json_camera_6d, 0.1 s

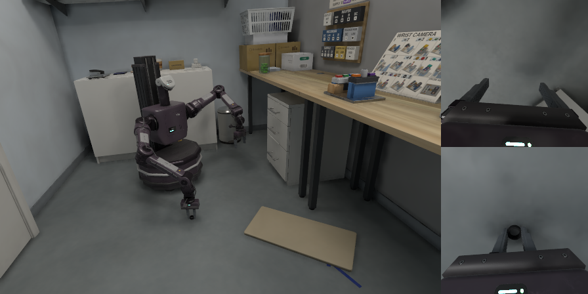R -183 445 1588, 7 92 39, -100 4 9, 27. L 163 -23 2045, 6 92 39, 64 -33 69, 110. Base. Camera 1027, -6 -92 -39
{"right": {"position": [-0.183, 0.445, 1.588], "rotation": [-0.066, 0.391, -0.918, -0.995, 0.038, 0.087], "gripper": 0.027}, "left": {"position": [0.163, -0.023, 2.045], "rotation": [-0.767, -0.206, 0.608, 0.639, -0.334, 0.693], "gripper": 0.110}, "base": [0.000, 0.000, 0.000]}

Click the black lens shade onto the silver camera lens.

{"right": {"position": [-0.185, 0.438, 1.585], "rotation": [-0.065, 0.391, -0.918, -0.996, 0.037, 0.087], "gripper": 0.021}, "left": {"position": [0.163, -0.023, 2.045], "rotation": [-0.767, -0.206, 0.608, 0.639, -0.335, 0.693], "gripper": 0.110}, "base": [0.000, 0.000, 0.000]}
